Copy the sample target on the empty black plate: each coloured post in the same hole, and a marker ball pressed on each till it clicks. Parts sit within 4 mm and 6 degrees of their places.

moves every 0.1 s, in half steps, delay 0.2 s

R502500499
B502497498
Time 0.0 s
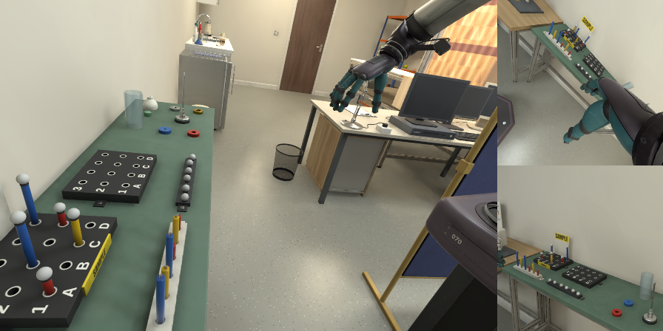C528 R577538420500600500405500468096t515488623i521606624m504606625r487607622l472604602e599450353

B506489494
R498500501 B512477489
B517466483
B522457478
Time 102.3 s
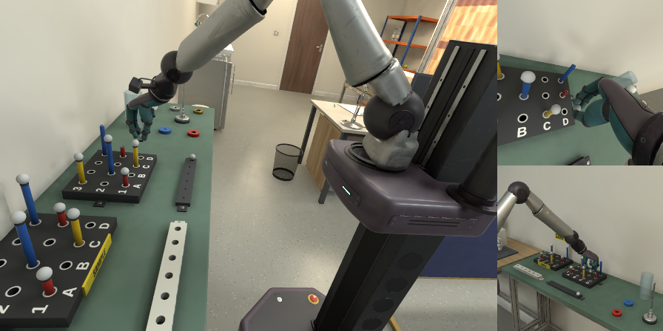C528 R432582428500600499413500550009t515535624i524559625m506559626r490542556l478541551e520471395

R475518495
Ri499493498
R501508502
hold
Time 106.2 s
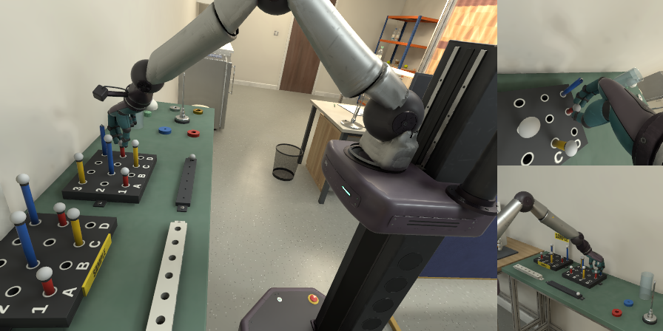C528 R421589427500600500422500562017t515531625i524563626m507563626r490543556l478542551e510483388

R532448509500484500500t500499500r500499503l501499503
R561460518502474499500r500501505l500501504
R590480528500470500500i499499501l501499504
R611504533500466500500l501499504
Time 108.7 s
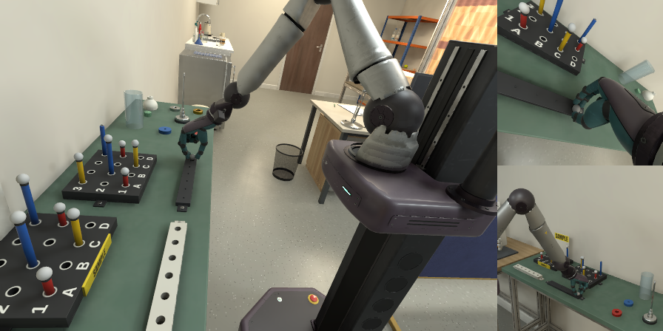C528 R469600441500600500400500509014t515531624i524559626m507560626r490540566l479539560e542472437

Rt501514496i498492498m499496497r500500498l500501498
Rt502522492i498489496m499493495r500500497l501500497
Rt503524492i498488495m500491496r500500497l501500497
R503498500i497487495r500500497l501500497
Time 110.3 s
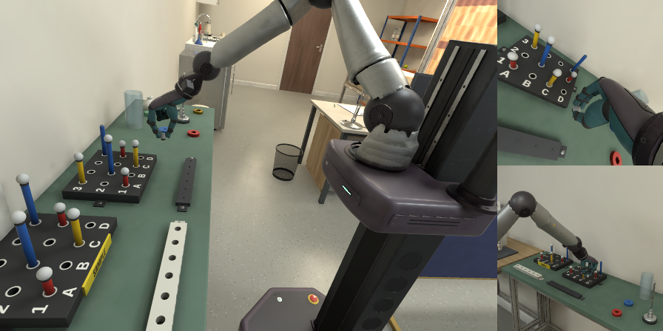C528 R442580434501600500400501499009t514533624i524556626m506557625r490541557l479541552e540476441

R383442466500490500500
R385446468500490500500
R396462471500490500500
R414480474501492502500
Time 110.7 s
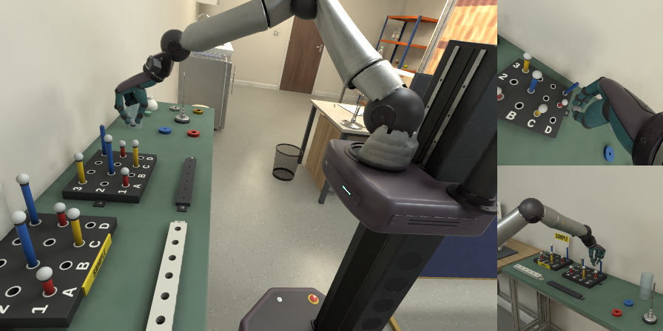C528 R422570429500600500400500493009t514533624i525556626m506557625r490543556l478542550e529485440

R446500483500494503500
R474512491
R493512498
Rt505521493i496487495
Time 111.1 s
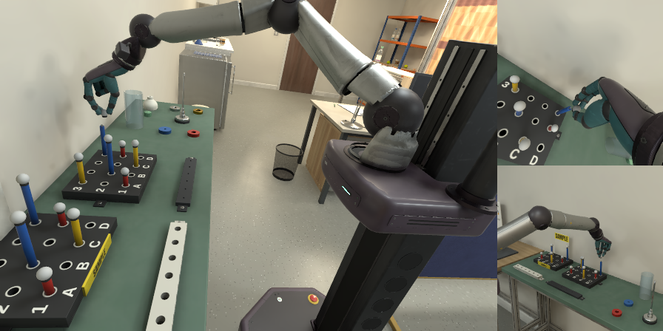C528 R409567425500600500401500489009t514533624i525556626m506557625r490543556l478542550e522492437

hold
hold
hold
R502510499
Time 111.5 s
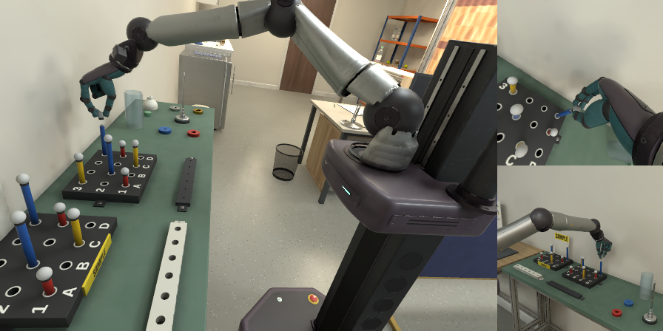C528 R408569425500600500401500488009t514533624i524557626m506557625r490543556l478542550e521493437

R502520499
R502524499
R502520499
R503516497
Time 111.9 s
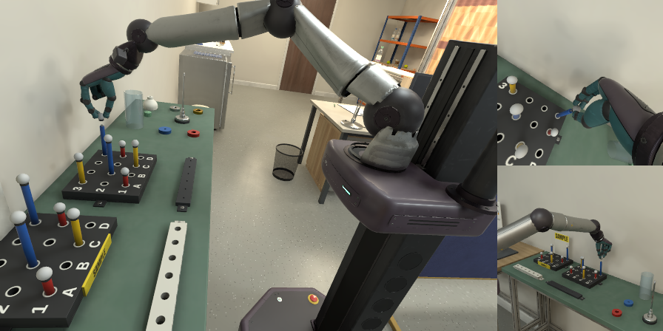C528 R408570425500600500401500488009t514533624i524557626m506557625r490543556l478542550e520494437

R503516497
R504518499
R504520499502500499500
R507526499
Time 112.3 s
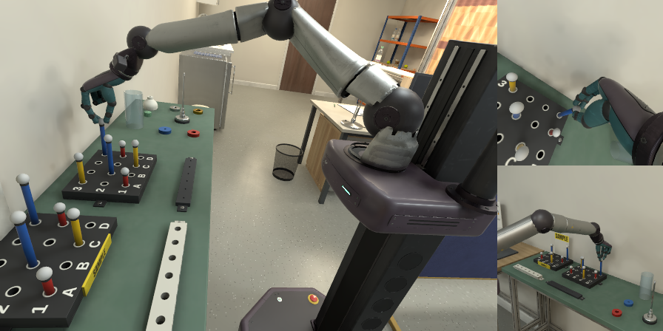C528 R408574425499600500401499488009t514533624i524557626m506557625r490543556l478542550e520495437

R507530499
R507530499t505522492m499492497
Rt503521492i498487495m499491496
hold
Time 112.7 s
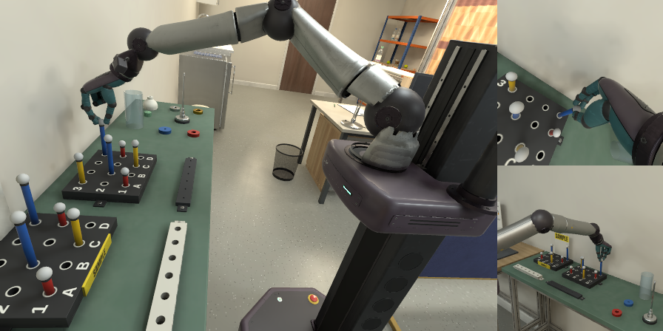C528 R408574425499600500401499489009t514533624i524557626m506557625r490543556l478542550e519495437

hold
R504514499
R502500499
R502494499
R502490499
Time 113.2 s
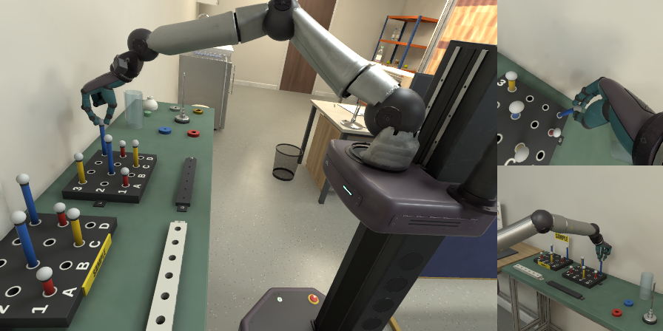C528 R408574425499600501401499489008t514534624i525556626m505557624r490543556l478542550e519495437

hold
hold
hold
hold
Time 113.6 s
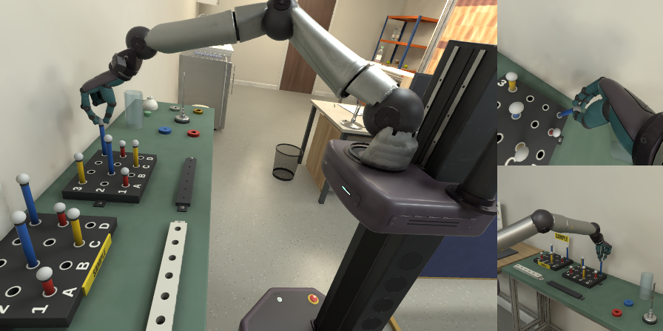C528 R408574425500600500401500488008t514534624i525555626m505557625r490543556l478542550e519495436

hold
R502502499t503516495i497491497m500492497
R502506499t501505499i499497499m500497499
Rt500499500i500501500m500501500
R503498500t500497500i500503500m500503500
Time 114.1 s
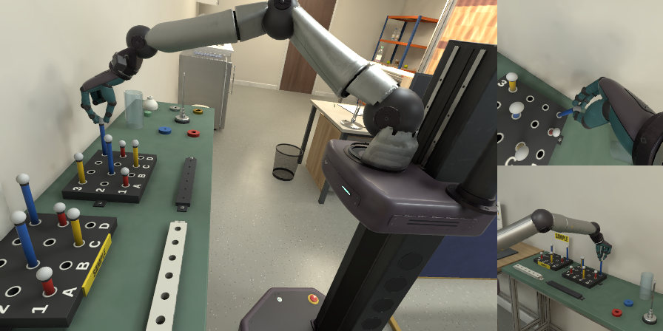C528 R408574425500600500401500488008t514533624i525556626m505557625r490543556l478542550e519495437

R504482499t500496500i500505500m500505500
R504462499t501490500i499511499m500511500r500498504l500498504
R516438500t501493500i499512499m501510500r500499504l500499503e520474504
R531426502t501497500i499508500m501506500r500498507l501498505
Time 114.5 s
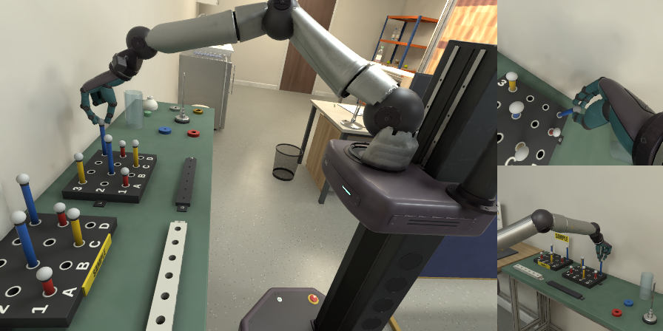C528 R408574425500600500401500488015t514530624i525559626m505560625r490543556l478542550e519495436

R566432506i500503500m501501500r500499504l501499502
R598446513r500500503l500500502
R624464514i500499500r500500502l500500502
R635474515r500500502
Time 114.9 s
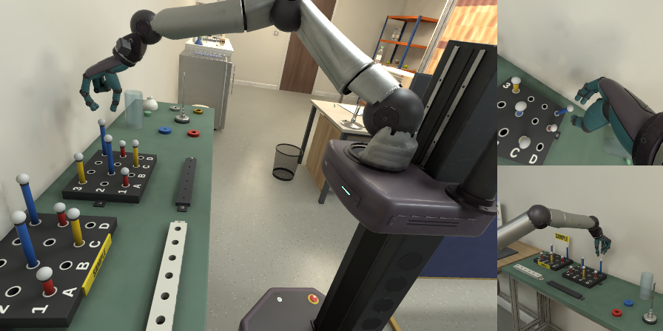C528 R412563426500600501401500488031t515524624i524570625m506570625r490541562l479540555e525488438

R638482515r500500502
R634484514r500500502l500500502e609440516
R615486511
R592490508r500499501
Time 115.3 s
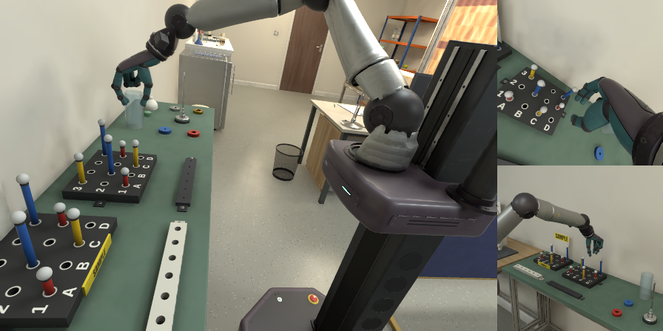C528 R433558428499600501401500489030t515524624i524569625m506569625r490541565l478540557e543474441

R558494505l501500501
hold
hold
hold
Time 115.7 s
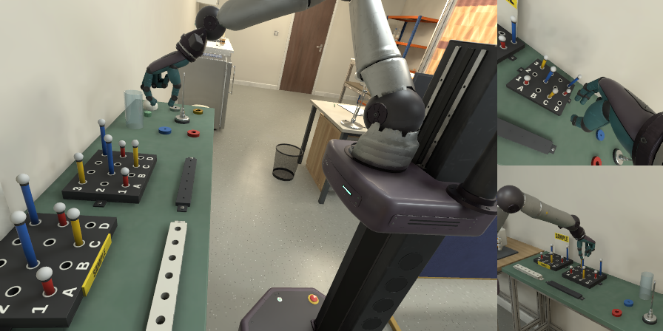C528 R449556430500600501401500489030t515524624i524569625m506569625r490540566l478540559e556467442

hold
hold
hold
hold
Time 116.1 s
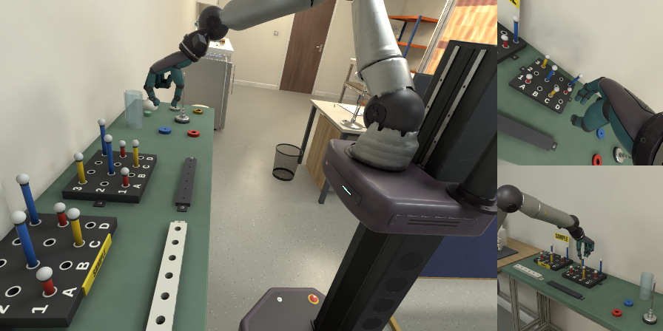C528 R450556430500600500401500488030t515524624i524569625m506569625r490540566l479540559e557467442

hold
hold
hold
hold
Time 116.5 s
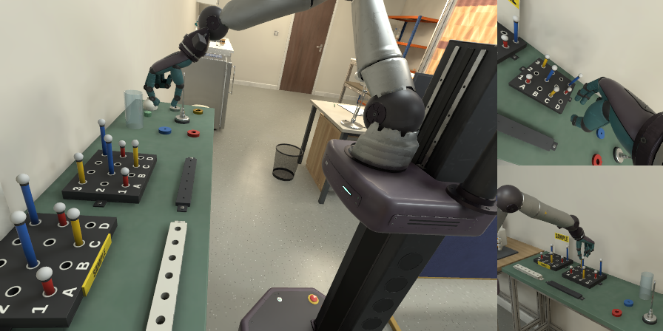C528 R450556430500600500401500488030t515524624i524569625m506569625r490540566l479540559e557467442

done
